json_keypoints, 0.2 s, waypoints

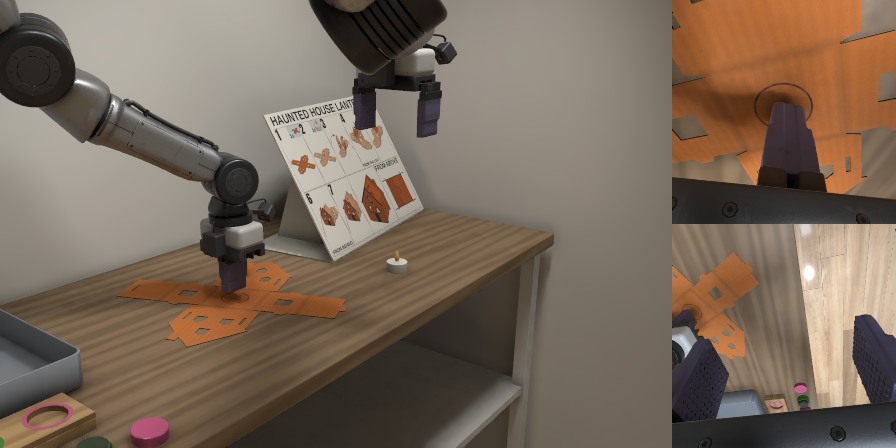R 604 -119 298, 0 0 -100, 0 -100 0, 94. L 504 121 30, 0 0 -100, 0 -100 0, 0. Base. Camera -238 -690 455, 75 60 -29, 63 -78 0
{"right": {"points": [603.7, -119.4, 418.2, 603.7, -62.4, 298.2, 603.7, -176.4, 298.2]}, "left": {"points": [503.6, 120.7, 149.6, 503.6, 110.5, 29.6, 503.6, 130.5, 29.6]}, "base": [0.0, 0.0, 0.000]}

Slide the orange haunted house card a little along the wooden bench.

{"right": {"points": [603.8, -119.3, 418.4, 603.8, -62.4, 298.4, 603.8, -176.4, 298.4]}, "left": {"points": [504.5, 121.2, 147.7, 504.6, 110.5, 27.8, 504.5, 131.0, 27.7]}}
